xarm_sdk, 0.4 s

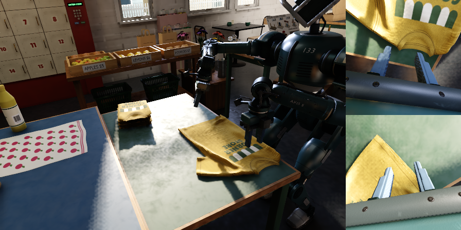R 513 -217 119, 28 -6 -96, -48 -87 -9, 40. L 506 189 122, 3 0 -100, -100 0 -3, 46. Base. Camera 1036 695 618, -35 -81 -47, -90 43 -7
right.set_servo_cartesian([512.6, -217.0, 119.3, -174.9, -15.8, -30.4])
right.set_gripper_position(311)
left.set_servo_cartesian([506.2, 189.0, 122.1, -178.0, 0.0, -90.0])
left.set_gripper_position(353)
base.move(0.0, 0.0, 0.0)

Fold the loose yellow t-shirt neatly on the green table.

right.set_servo_cartesian([519.6, -210.8, 118.6, -174.3, -11.2, -46.6])
right.set_gripper_position(334)
left.set_servo_cartesian([518.1, 189.4, 119.6, -178.5, 0.1, -89.9])
